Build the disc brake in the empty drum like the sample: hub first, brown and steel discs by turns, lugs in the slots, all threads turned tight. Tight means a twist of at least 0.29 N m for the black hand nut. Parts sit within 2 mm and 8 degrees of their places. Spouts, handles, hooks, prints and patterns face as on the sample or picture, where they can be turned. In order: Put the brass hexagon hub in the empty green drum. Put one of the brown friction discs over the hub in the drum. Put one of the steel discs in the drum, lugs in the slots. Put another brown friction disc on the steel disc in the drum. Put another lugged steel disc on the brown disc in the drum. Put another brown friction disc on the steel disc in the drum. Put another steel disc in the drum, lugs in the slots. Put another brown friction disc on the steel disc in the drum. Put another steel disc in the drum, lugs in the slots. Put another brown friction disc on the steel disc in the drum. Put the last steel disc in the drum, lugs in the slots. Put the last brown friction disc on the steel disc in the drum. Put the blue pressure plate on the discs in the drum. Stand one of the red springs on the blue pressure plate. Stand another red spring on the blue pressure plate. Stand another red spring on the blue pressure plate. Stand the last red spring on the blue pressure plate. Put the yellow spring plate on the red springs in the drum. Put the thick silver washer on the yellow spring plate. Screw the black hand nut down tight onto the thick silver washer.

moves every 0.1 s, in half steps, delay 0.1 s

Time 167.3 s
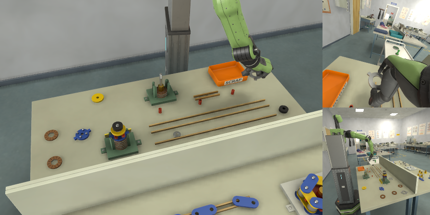C546 R595700486496595532599500511032t515515610i516578608m507545564r490542557e543591478

B494500482
R496500500 B488500467
B484501454
R492500499 B480501442
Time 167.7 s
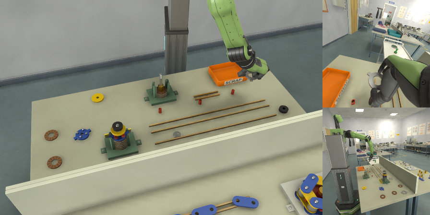C546 R589700484497595532600501507032t515515610i516578608m507545564r490542557e535591479

B477501434
B474502428
R500500502 B473502422
B472502420
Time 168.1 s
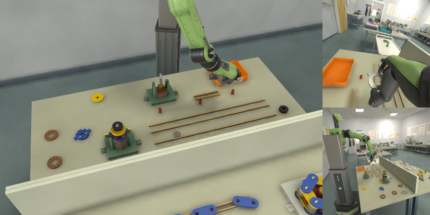C546 R557700479504595532599500489032t515515610i516578608m507545564r490542557e505591483

B472502422
B473502424
B475502429
B478502437
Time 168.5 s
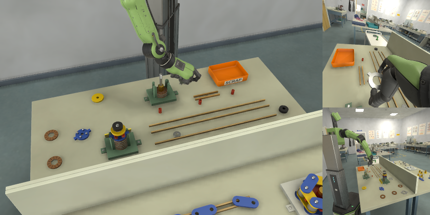C546 R518700481511595530594500466032t515515610i516578608m507545564r490542557e468592497

B481501446
B485501459
B490501471
R506500497 B495500484
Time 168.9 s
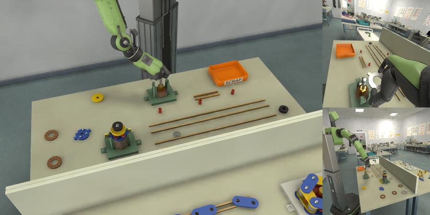C546 R492700487516595528588500452032t515515610i516578608m507545564r490542557e445592511

hold
hold
R504500500
hold
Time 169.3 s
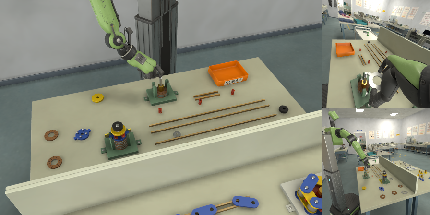C546 R488700488516595528586500449032t515515610i516578608m507545564r490542557e441592514

hold
hold
hold
hold
